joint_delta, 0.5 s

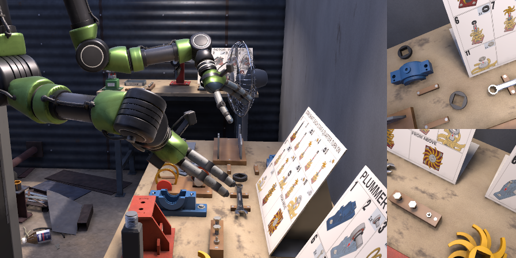R joints 27 4 87 52 -103 17, 563 -272 1015, 65 32 -69, 54 -84 12, 126, tips 0 -75 146, 12 74 147, -12 74 147. L joints 12 8 92 43 -89 38, 643 235 1050, 67 -9 -74, -38 -89 -24, 126, tips 0 75 145, 12 -74 147, -12 -74 147. Torso joints 839. Base. Camera 594 -1109 1350, -7 96 -27, 100 7 0

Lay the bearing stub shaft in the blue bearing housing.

R496506490499505501500 L500507486500503497500 B497498500
